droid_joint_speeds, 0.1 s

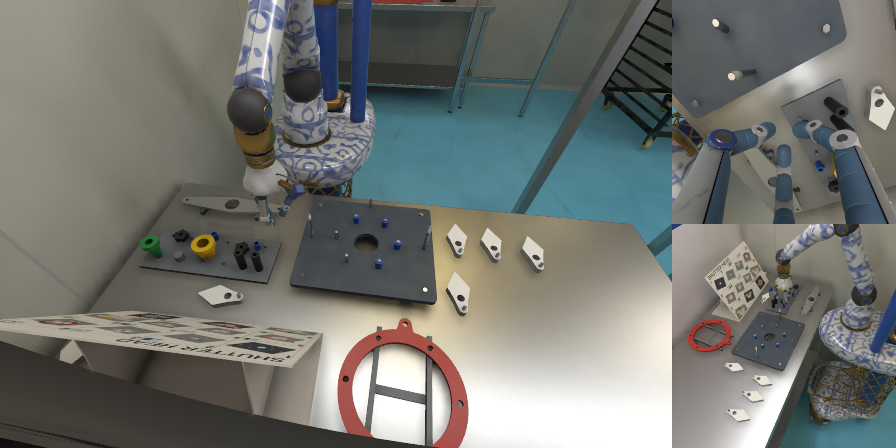R joints -21 19 -22 117 10 46 49, 454 15 117, 0 0 -100, 56 -83 0, 23, tips 0 -19 146, 17 10 146, -17 10 146. Torso joints 558. Base. Camera 924 245 620, -67 -12 -73, -16 99 -1

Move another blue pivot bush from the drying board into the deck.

[0.21, 0.40, -0.19, -0.19, 0.35, -0.08, -0.81, 0.84, 0.000, 0.000, 0.000, 0.000, 0.000, 0.000, 0.000, 0.000, 0.000, 0.000, 0.000, 0.000, 0.00]
